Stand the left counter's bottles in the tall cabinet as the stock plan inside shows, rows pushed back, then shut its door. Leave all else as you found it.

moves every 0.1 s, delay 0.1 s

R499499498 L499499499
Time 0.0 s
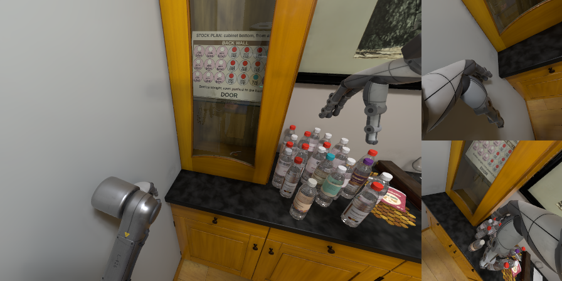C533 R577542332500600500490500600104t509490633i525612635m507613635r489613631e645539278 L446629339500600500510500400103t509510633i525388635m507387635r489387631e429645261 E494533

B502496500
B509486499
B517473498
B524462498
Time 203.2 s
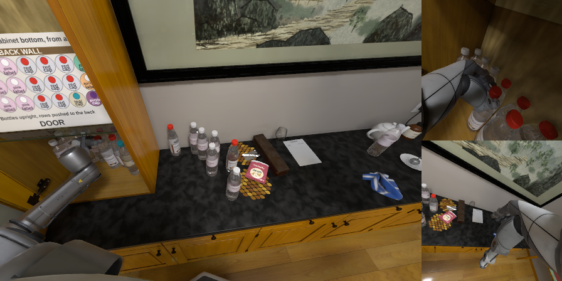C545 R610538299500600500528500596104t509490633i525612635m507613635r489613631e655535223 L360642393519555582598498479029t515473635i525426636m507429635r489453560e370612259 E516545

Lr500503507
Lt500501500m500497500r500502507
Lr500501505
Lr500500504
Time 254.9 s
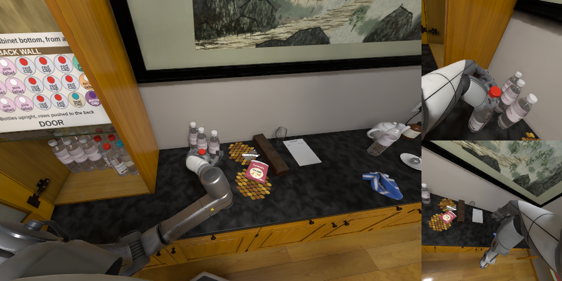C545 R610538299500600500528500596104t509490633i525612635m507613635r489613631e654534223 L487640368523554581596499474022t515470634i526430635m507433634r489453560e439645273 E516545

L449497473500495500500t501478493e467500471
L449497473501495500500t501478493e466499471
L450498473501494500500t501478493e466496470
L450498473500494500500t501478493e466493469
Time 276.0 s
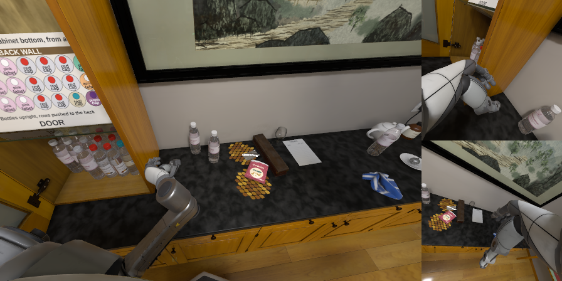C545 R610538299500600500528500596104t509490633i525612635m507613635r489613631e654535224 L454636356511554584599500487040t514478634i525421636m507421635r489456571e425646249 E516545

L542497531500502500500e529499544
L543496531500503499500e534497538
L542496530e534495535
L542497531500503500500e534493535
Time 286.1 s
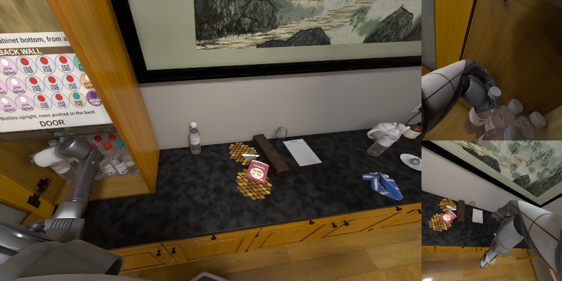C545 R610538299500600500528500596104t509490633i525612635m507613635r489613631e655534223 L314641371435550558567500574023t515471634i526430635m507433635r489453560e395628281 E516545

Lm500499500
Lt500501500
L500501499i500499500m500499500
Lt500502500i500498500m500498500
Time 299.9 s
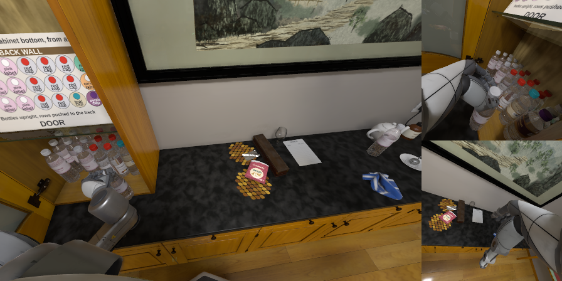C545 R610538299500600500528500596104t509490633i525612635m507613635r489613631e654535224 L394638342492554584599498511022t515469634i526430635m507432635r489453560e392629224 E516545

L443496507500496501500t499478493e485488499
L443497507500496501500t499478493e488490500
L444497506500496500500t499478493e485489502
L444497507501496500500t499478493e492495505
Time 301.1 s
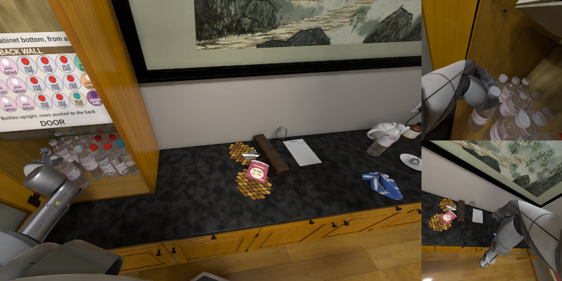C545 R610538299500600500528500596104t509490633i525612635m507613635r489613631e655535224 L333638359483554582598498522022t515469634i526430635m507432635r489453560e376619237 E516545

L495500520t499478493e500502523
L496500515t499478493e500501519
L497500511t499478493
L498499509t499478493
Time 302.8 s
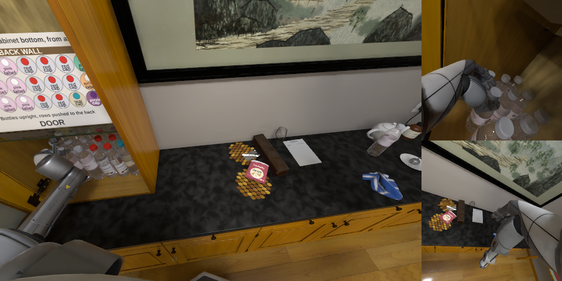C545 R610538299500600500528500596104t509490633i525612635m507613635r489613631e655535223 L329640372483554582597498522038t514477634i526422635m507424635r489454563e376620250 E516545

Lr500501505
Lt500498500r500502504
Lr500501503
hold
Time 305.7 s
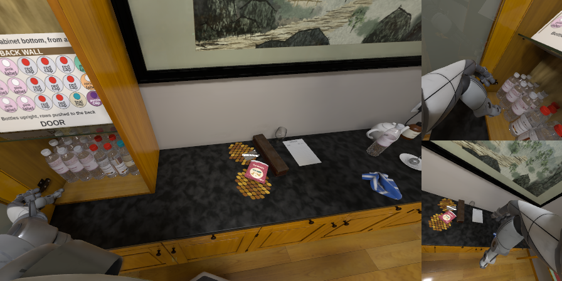C545 R610538300500600500528500596104t509490633i525612635m507613635r489613631e654535224 L358632318488551585599500514059t512487634i526412635m507411635r489456571e398616193 E516545

hold
hold
L500500499
L500500499501500500500
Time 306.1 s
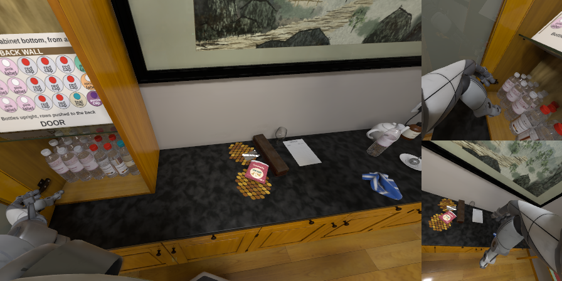C545 R610538299500600500528500596104t509490633i525612635m507613635r489613631e654535224 L359632317488550585599500514059t512487634i526412635m507411635r489456571e399615191 E516545

B499497503
B496488511
L500499498 B491475524
B487463536
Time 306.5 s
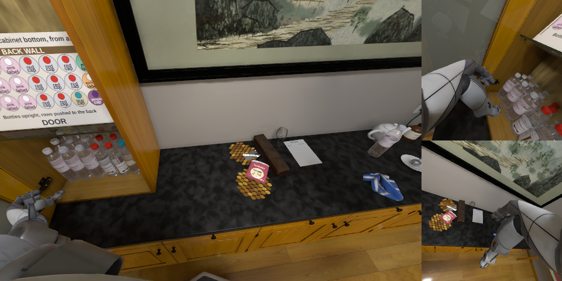C545 R610538299500600500528500596104t509490633i525612635m507613635r489613631e656535223 L360632317488550586599500514059t512487634i526412635m507411635r489456571e400616191 E516545

B484453545
B482446551
B481442555
B482441556
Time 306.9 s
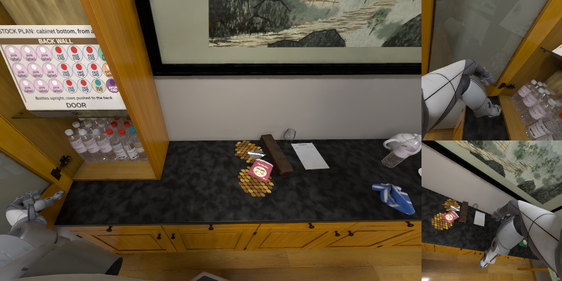C545 R611538299500600500528500596104t509490633i525612635m507613635r489613631e655535224 L360631317488550586599500514059t512487634i526412635m507411635r489456571e400615191 E516545

B483445553
B485452546
B487462537
B491474526
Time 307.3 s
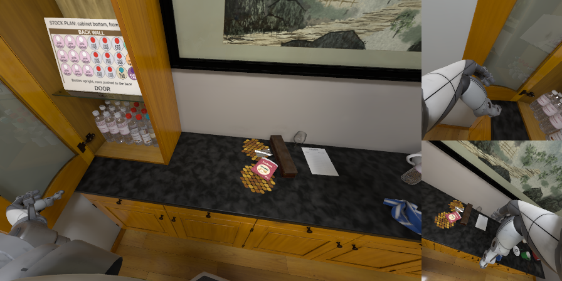C545 R610538300500600500528500596104t509490633i525612635m507613635r489613631e653535225 L359631317488550586599500514059t512487634i526412635m507411635r489456571e398616192 E516545

B495487513
hold
hold
hold
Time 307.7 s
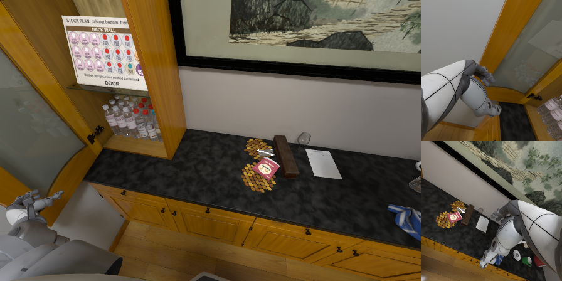C545 R610538300500600500528500596104t509490633i525612635m507613635r489613631e653535226 L358631317488550586599500514059t512487634i526412635m507411635r489456571e398616192 E516545

hold
hold
hold
hold
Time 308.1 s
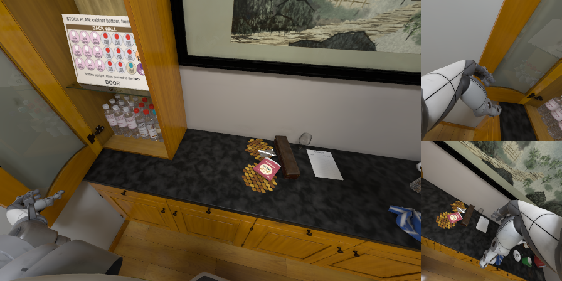C545 R610538299500600500528500596104t509490633i525612635m507613635r489613631e654535224 L359632317488550586599500514059t512487634i526412635m507411635r489456571e399616191 E516545

hold
L491502493501499500500e511504496
L484502483501497500500t499504500i500496500m500496500e521506491
L476502474502495500500t499507500i500492500m500493500e527505487
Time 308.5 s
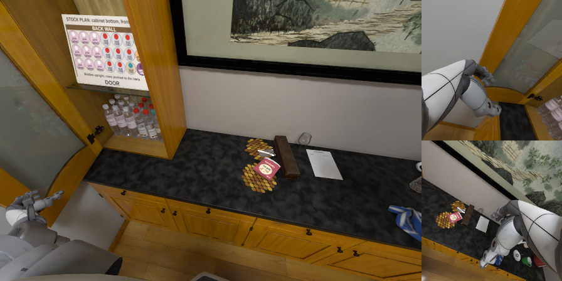C545 R610538299500600500528500596104t509490633i525612635m507613635r489613631e654535224 L358632316487549586599500514059t512487634i526412635m507411635r489456571e401616190 E516545

L471502468503494501500t498509500i500490500m500490500
L468504465503493501500m500493500
L468504467503493501500i500497500e520500490
L471504476502494501500e514504497
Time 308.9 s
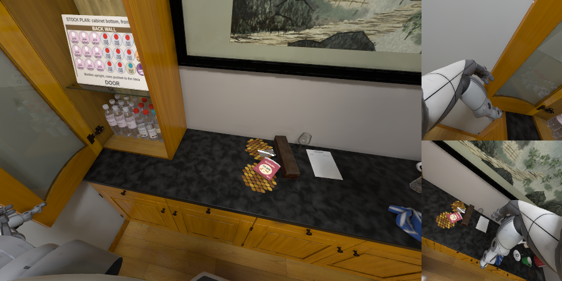C545 R610538300500600500528500596104t509490633i525612635m507613635r489613631e654535224 L346633304480547586597500522077t511495634i526402636m507402635r489456571e411616185 E516545

L474504487502494500500e506507504
L473505500503492501500e498514517
L470505510503491501500
L470505514503492501500
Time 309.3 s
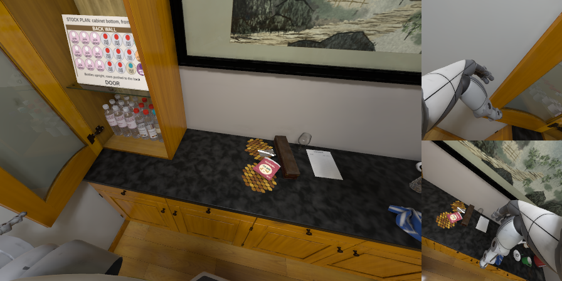C545 R610538300500600500528500596104t509490633i525612635m507613635r489613631e654535224 L334635298472543586595500531079t511496634i526401636m507401635r489456571e413619187 E516545

L475504516503493501500
L485503521502495501500
L494501526e489513527
L500499529e488509525
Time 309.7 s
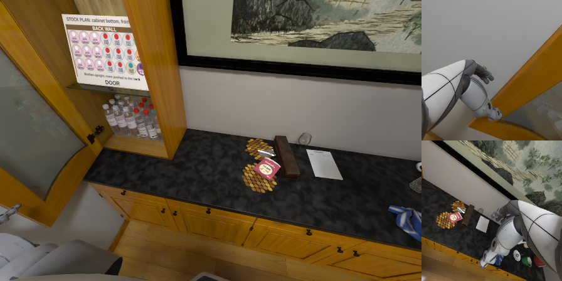C545 R610538299500600500528500596104t509490633i525612635m507613635r489613631e655535224 L324636304463539584592499540079t511496634i526401636m507401635r489456571e410627199 E516545

L502499528e490509525
L506499525e495509522
L510500521e499508517
L519500512e506506508
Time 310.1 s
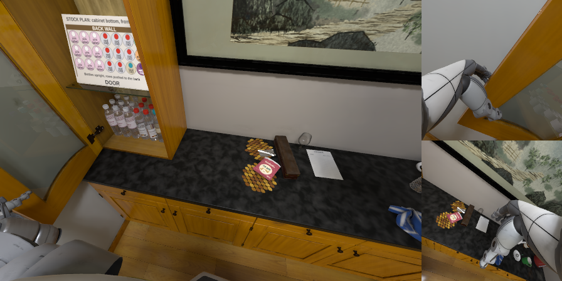C545 R610538299500600500528500596104t509490633i525612635m507613635r489613631e654535224 L325636317463539584591500540079t511496634i526401636m507401635r489456571e406631209 E516545

L529500506500502500500
L540499503500503500500i500504501e516504493
L547499503500503500500i500504501e519503491
L552499504500503500500e525505493
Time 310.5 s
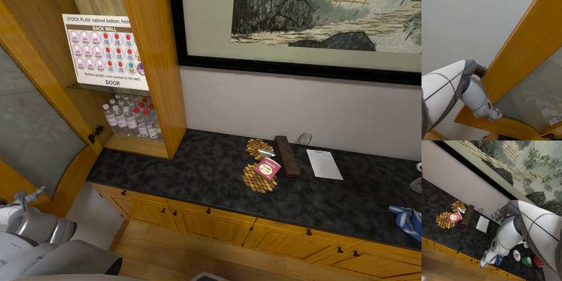C545 R610538299500600500528500596104t509490633i525612635m507613635r489613631e655535224 L336636320464539585592500539080t511496634i526399635m507401635r489456571e411633209 E516545

L554499507500504500500i500503500e529508497
L555500510500504500500i500503500e530509500
L554500513501504500500e529509504
L553500516501505500500i500501500e518506505
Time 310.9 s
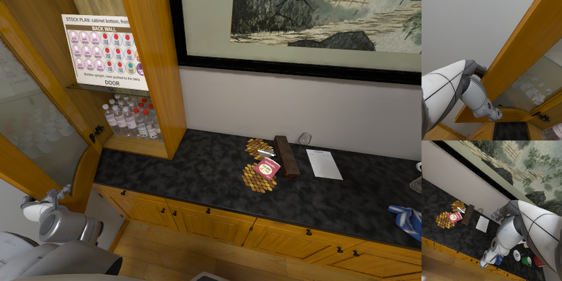C545 R610538299500600500528500596104t509490633i525612635m507613635r489613631e654535224 L359636323468540586594500535078t511497634i526402636m507401635r489456571e422636208 E516545

L552500519500505500500e497502506
L550500521500504500500e480501511
L548500524500504499500e472502520
L546501527500505499500e473504529
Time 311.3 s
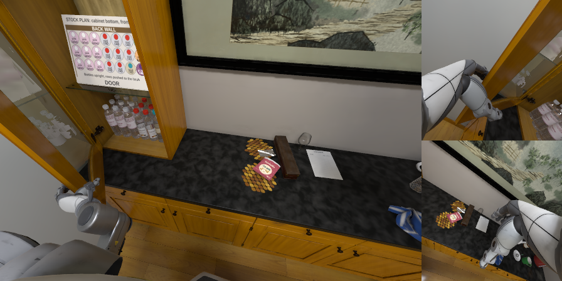C545 R610538299500600500528500596104t509490633i525612635m507613635r489613631e654535224 L382636332472539588595501530079t511497634i526402636m507401635r489456571e423638212 E516545

L545501530500505500500e490509535
L544500533500505500500e501512540
L543500536500505499500i499501500e501510544
L540500538500505499500e504508545
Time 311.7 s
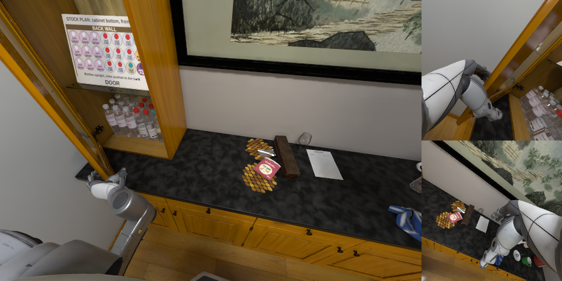C545 R610538299500600500528500596104t509490633i525612635m507613635r489613631e654535224 L403636344477539589597500525079t511497634i526401635m507401635r489456571e419642226 E516545

L537500539500506500500e511508544
L535499540499506500500e514507543
L532499542499507499500i500502500e514505543
L529499544500507499500e513502542
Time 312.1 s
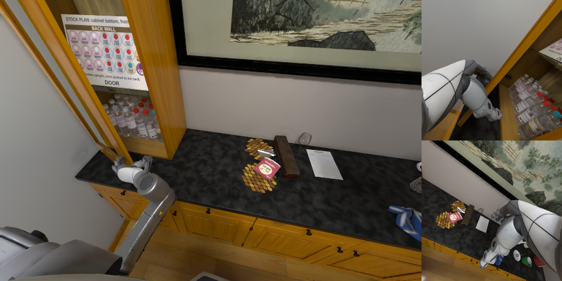C545 R610538299500600500528500596104t509490633i525612635m507613635r489613631e654535224 L419636361483539591598501518079t511497634i525401635m507401635r489456571e423646245 E516545

L525500544500507500500i501502500e511500541
L521499541500506500500e509498538
L517499538500505499500e507497534
L513499533500505499500e506495530
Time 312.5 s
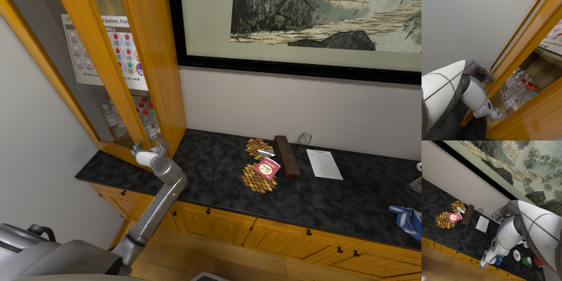C545 R610538299500600500528500596104t509490633i525612635m507613635r489613631e654535223 L432636380491539592600501509078t511497634i526402635m507401635r489456571e428646263 E516545

L509500529500504500500i500499500e504495526
L506500524500503500500
L504499520500503499500
L503499516
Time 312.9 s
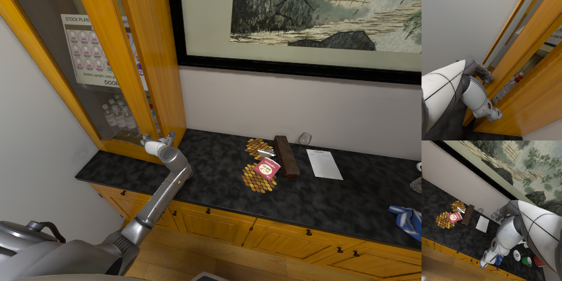C545 R610538299500600500528500596104t509490633i525612635m507613635r489613631e654535223 L437636394497539592600501504079t511497634i526402635m507401635r489456571e430644274 E516545

L501500511500502500500e507499508
L500499506
L500499502
hold
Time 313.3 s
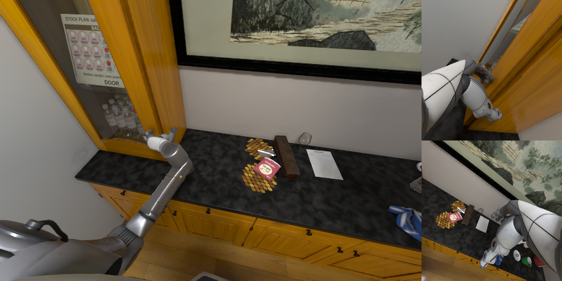C545 R610538299500600500528500596104t509490633i525612635m507613635r489613631e654534223 L438636400499539592600500501079t511497634i526402635m507401635r489456571e432643278 E516545

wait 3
L498500500
L497501500
Li500500501
hold
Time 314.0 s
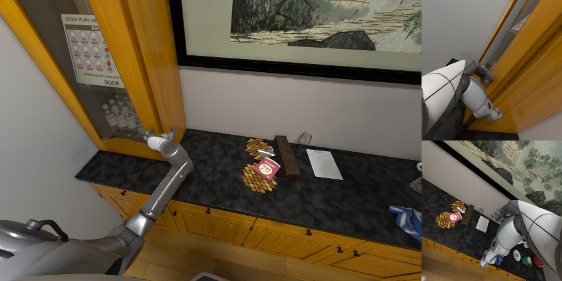C545 R610538299500600500528500596104t509490633i525612635m507613635r489613631e654534223 L438636400499539592600500501079t511497634i525401635m507401635r489456571e432643278 E516545

hold
hold
L499497491i501501500
L500495481
L500492470
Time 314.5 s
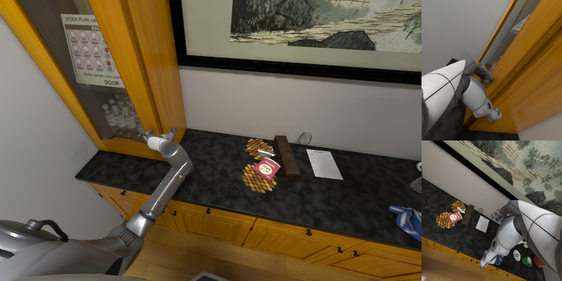C545 R610538299500600500528500596104t509490633i525612635m507613635r489613631e654534223 L438636398499539592600500501079t511497634i526401636m507401635r489456571e432643277 E516545

L501490463i500500499e491504477
L501489461e484502479
L500490464e485501481
L500493473e493501484
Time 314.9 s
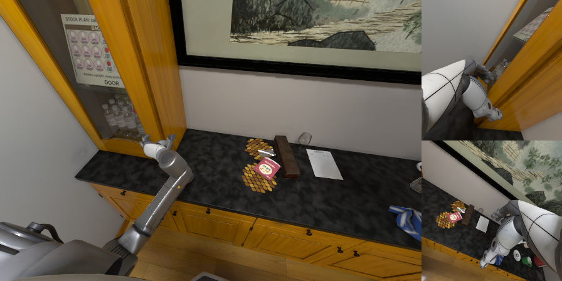C545 R610538299500600500528500596104t509490633i525612635m507613635r489613631e654534223 L439632384499539592600500501078t511497634i526402635m507401635r489456571e429645267 E516545

L500496482e498501488
L500498490
hold
hold
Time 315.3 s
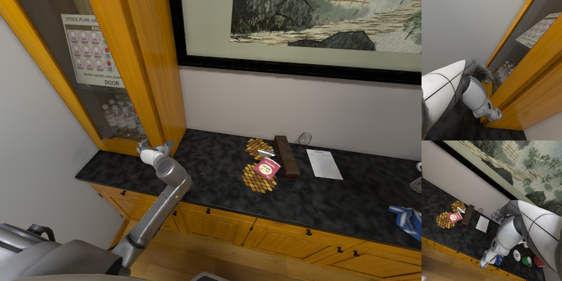C545 R610538299500600500528500596104t509490633i525612635m507613635r489613631e654535223 L440630376499539592600500501079t511497634i526402635m507401635r489456571e427646261 E516545

hold
hold
hold
hold
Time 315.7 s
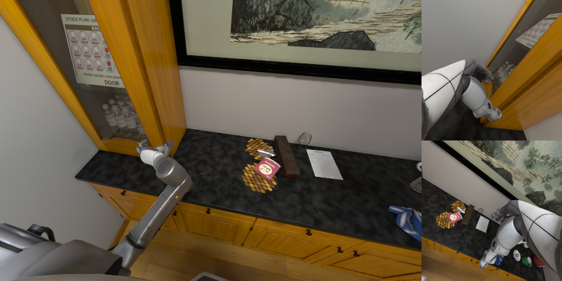C545 R610538299500600500528500596104t509490633i525612635m507613635r489613631e654535223 L440630375499539592600500501079t511497634i526402635m507401635r489456571e427646261 E516545

hold
hold
hold
hold
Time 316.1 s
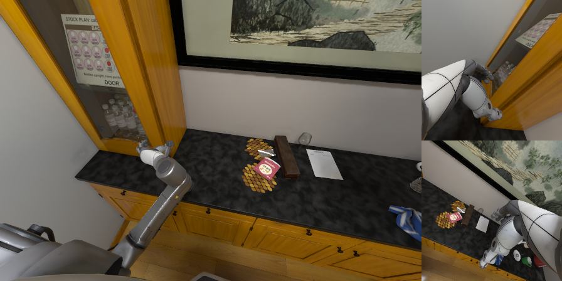C545 R610538299500600500528500596104t509490633i525612635m507613635r489613631e654535223 L440630375499539592600500501079t511497634i526402635m507401635r489456571e427646261 E516545

done
